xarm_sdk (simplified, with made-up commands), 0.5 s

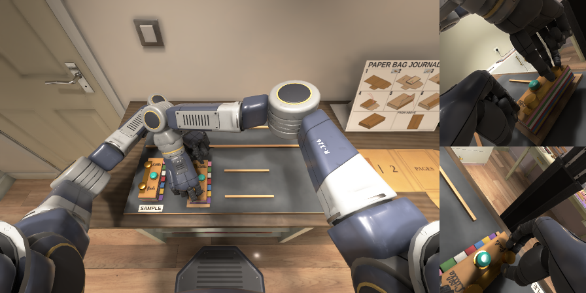R 325 85 957, 0 0 -100, -91 -42 0, 26, tips 15 26 125, 24 67 125, 6 67 125, -10 40 66, -22 39 59. L 427 66 946, -36 -36 -86, 49 71 -50, 0, tips 21 -44 81, 17 -50 125, 6 -44 74, -10 -40 66, -22 -39 59. Base. Head 0 54. Camera 107 1 1474, 58 0 -81, 0 -100 0
right.set_servo_cartesian([324.6, 84.6, 957.3, -180.0, 0.0, -64.9])
right.set_gripper_position(232)
right.move_thumb(15.0, 26.1, 124.8)
right.move_index(23.8, 67.4, 125.1)
right.move_middle(6.1, 67.2, 125.2)
right.move_ring(-9.9, 40.4, 66.0)
right.move_little(-21.5, 39.4, 59.3)
left.set_servo_cartesian([426.8, 65.7, 946.1, -149.7, -4.3, 142.8])
left.set_gripper_position(0)
left.move_thumb(21.2, -44.3, 80.5)
left.move_index(16.8, -50.5, 125.3)
left.move_middle(6.0, -43.6, 74.4)
left.move_ring(-10.1, -40.4, 66.2)
left.move_little(-22.5, -39.0, 59.3)
base.move(0.0, 0.0, 0.0)
head.move(-0.1, 54.1)

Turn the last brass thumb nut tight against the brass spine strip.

right.set_servo_cartesian([324.5, 85.3, 957.1, -179.9, -0.1, -65.0])
right.set_gripper_position(34)
right.move_thumb(15.6, 36.3, 122.7)
right.move_index(23.4, 61.9, 124.6)
right.move_middle(6.1, 60.3, 124.2)
right.move_ring(-9.9, 40.4, 64.0)
right.move_little(-20.9, 39.5, 57.8)
left.set_servo_cartesian([426.6, 66.0, 942.7, -149.9, -4.4, 142.9])
left.move_thumb(22.0, -44.2, 81.2)
left.move_index(15.9, -52.7, 125.3)
left.move_middle(5.8, -43.5, 74.2)
left.move_ring(-10.0, -40.2, 66.5)
left.move_little(-22.2, -38.3, 59.9)
base.move(0.1, 0.1, 0.0)
